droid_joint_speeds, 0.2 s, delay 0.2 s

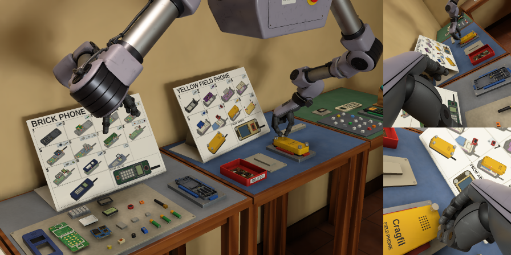R joints -18 36 84 72 -45 -64, 307 -431 57, -1 -1 -100, 77 64 -1, 6, tips 14 34 124, 21 56 126, 5 53 124, -11 40 59, -27 38 54. L joints -18 53 125 90 -68 -58, 319 281 289, 0 -17 -98, -18 97 -17, 96, tips 15 12 123, 26 -105 124, 5 -106 125, -16 -106 122, -40 -102 103. Torso joints 731. Base. Camera -832 924 767, 73 -58 -36, -63 -78 -3

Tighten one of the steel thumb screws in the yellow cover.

[-0.12, -0.47, 0.02, -2.14, 0.34, 2.64, 1.00, 0.000, 0.000, 0.000, 0.000, 0.000, 0.000, 0.000, 0.000, 0.000, 0.000, 0.000, 0.000, -0.001, 0.004, -0.008, 0.00, 0.00, 0.00, 0.00, 0.00, 0.00, 0.00, 0.000, 0.000, 0.000, 0.000, 0.000, 0.000, 0.000, 0.000, 0.000, 0.000, 0.000, 0.000, 0.000, 0.000, 0.000, 0.000, 0.000, 0.000, 0.00]
